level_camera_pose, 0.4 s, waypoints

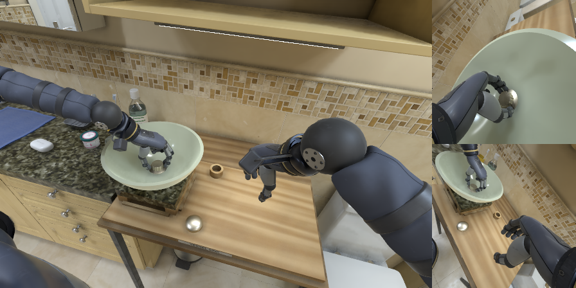R 116 349 300, 0 100 1, -28 -1 96, 47, tips 15 15 124, 21 78 125, 4 78 125, -13 79 122, -27 80 110. L -159 484 483, -1 100 0, -91 -1 -41, 39, tips 15 -20 124, 24 -73 125, 6 -74 125, -10 -41 65, -22 -39 60. Camera 1481, 5 62 78, 100 -7 0
R529587325500600501472499596047t500500500i500500500m500500500r500500500l500500500 L460621371499600500409499459039t500500500i500500500m500500500r500500500l500500500

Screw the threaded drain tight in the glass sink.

Rt500499500 L460621371500600499457499410040t500501500r500500501
